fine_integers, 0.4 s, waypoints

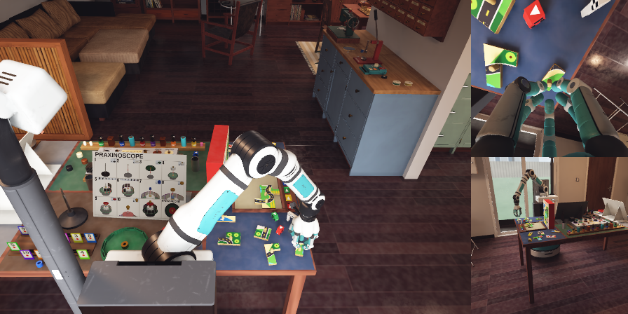R 350 -457 843, 0 0 -100, -53 -85 -1, 23, tips 0 -19 147, 18 -6 147, 11 16 147, -12 16 146, -18 -6 147. Base. Camera -452 -154 1880, 80 -3 -60, -2 -100 2
34991,-45717,84252,-30144,8678,-40,2286,0,-1925,14650,1804,-567,14682,1130,1579,14686,-1163,1579,14639,-1824,-564,14687,0,0,0

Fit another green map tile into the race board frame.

35096,-45660,81561,-30227,8661,-44,2295,0,-1896,14725,1708,-524,14681,1081,1486,14684,-1167,1580,14712,-1731,-562,14686,0,6,-1
